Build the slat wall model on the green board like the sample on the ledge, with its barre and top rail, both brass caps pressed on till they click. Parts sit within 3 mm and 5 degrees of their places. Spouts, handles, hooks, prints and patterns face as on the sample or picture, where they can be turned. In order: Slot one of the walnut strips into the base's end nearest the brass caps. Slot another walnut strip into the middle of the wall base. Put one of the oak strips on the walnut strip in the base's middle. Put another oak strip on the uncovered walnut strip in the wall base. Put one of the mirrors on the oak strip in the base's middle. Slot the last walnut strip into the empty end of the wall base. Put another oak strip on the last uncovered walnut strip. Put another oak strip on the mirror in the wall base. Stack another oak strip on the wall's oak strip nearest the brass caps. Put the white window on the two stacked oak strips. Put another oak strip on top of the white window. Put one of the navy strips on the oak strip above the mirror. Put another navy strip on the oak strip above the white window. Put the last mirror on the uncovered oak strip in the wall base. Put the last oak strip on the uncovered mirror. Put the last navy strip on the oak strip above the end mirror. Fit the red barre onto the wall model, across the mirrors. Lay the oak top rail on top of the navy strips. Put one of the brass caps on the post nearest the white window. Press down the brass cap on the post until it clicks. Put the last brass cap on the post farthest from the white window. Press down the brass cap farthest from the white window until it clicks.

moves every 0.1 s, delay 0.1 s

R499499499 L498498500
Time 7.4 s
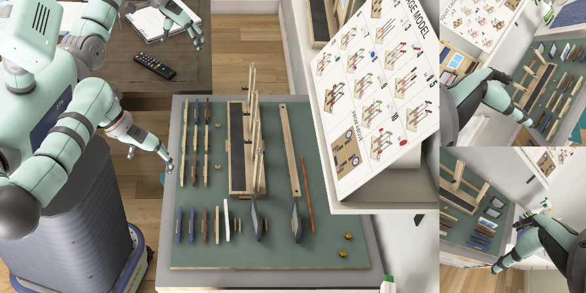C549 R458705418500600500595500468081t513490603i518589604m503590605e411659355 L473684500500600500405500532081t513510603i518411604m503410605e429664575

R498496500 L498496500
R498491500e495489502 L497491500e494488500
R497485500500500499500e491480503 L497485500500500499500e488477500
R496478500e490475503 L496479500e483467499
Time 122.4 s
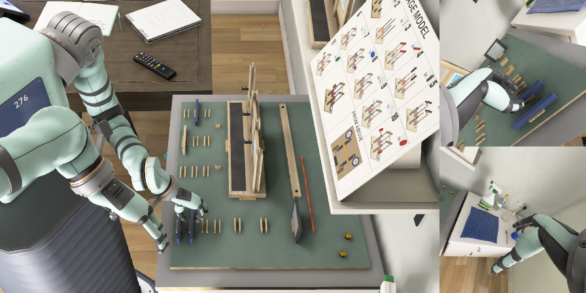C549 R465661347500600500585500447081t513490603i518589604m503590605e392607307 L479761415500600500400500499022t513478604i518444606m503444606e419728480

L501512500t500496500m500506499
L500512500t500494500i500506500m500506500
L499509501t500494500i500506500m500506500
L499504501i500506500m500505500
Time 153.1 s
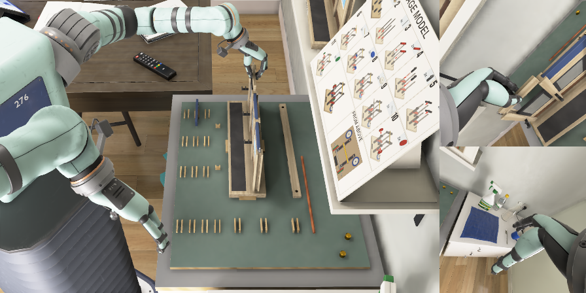C549 R465661348500600500585500447081t513490603i518589604m503590605e392607307 L524724514498600498400499502003t513468605i518453605m503453606e430689531

L499505498504500500500
hold
hold
hold
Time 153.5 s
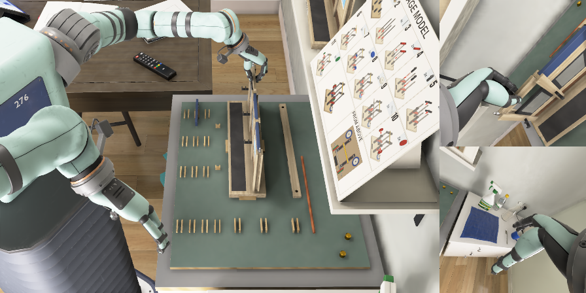C549 R465661348500600500585500447081t513490603i518589604m503590605e392607307 L524726514499600503400499502003t512468605i517453605m503453606e430690530

hold
L498503499
L498508500501500500500
L498512500
L499515500501500500500
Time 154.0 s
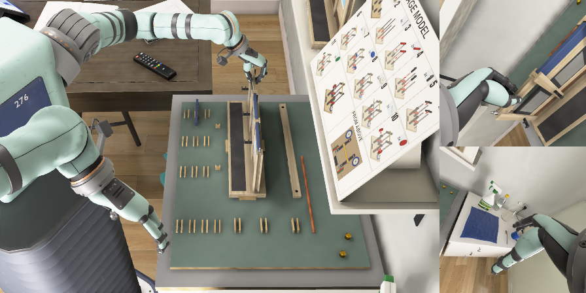C549 R465661348500600500585500447081t513490603i518589604m503590605e392607307 L524729514499600503400498502003t512468605i517453605m503453606e429691529

L499511499
L498505499
L498501500500500499500
hold
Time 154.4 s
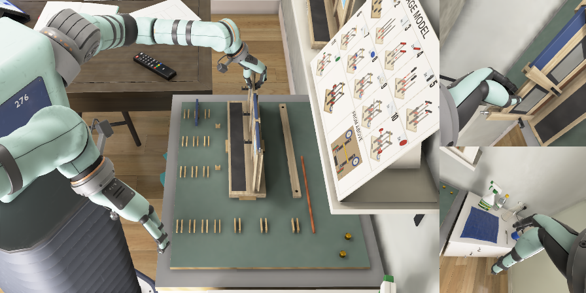C549 R465661348500600500585500447081t513490603i518589604m503590605e392607307 L524733514499600504400498502003t512468605i517453605m503453606e429693528

L499498500
hold
Lt501488496i500507498m501505498
Lt500496499i500502499m500502499
Lt500501500i500499500m500499500
Lt500501500i500499500m500499500
Lt500502500i500498500m500498500
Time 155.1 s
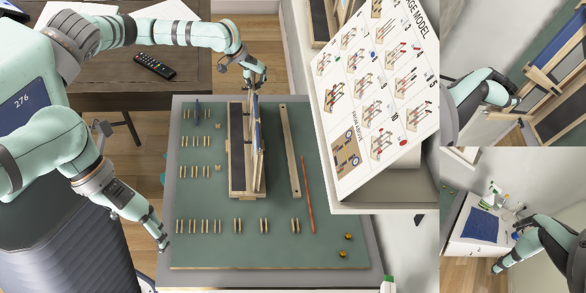C549 R465661348500600500585500447081t513490603i518589604m503590605e392607307 L524733514499600504400499502006t512470605i517451605m503451606e429693528

L499497500t500502500i500498500m500498500
L498494500t500506500i500495500m500494500
L498487499t500508499i500492500m500492499e501498501
L497481499i500494500
L488482501
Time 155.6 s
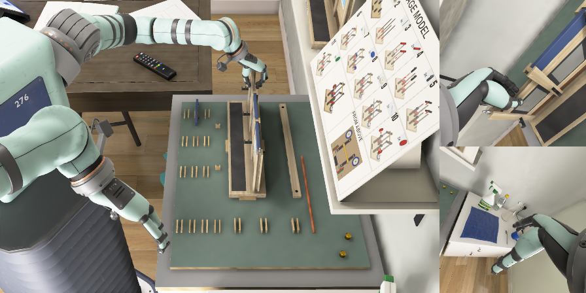C549 R465661348500600500585500447081t513490603i518589604m503590605e392607307 L524730514499600504400499502018t512476605i517445605m503445606e429692529

L476488503t501501500m500499500
L466503504499499500500
L460517506
L460526506499499500500
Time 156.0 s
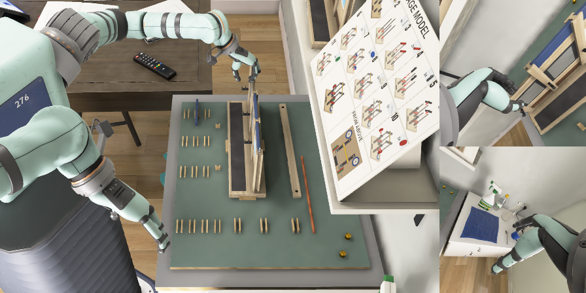C549 R465661348500600500585500447081t513490603i518589604m503590605e392607307 L515728515499600504400499502023t513478604i517443605m503443605e420691531

L461530506498500500500
L462532505
L462533505499499500500e462513482
L463533506
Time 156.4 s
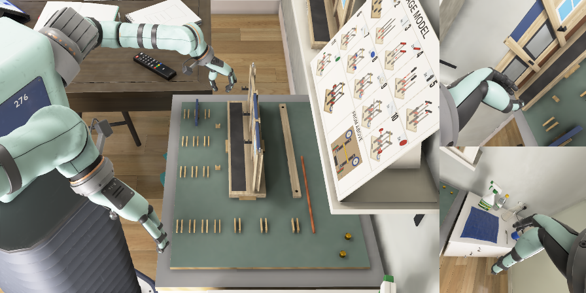C549 R465661348500600500585500447081t513490603i518589604m503590605e392607307 L496743518500600502400500501022t513478605i517443605m503443605e398698524

L464532505499499500500
L468530504
L475526504
L486516502
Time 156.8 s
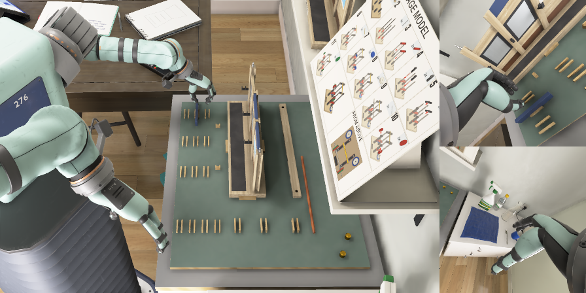C549 R465661348500600500585500447081t513490603i518589604m503590605e392607307 L481757521500600500400500500022t513478605i517443605m503443605e386700518

L494506500500500500500
hold
hold
L500498500
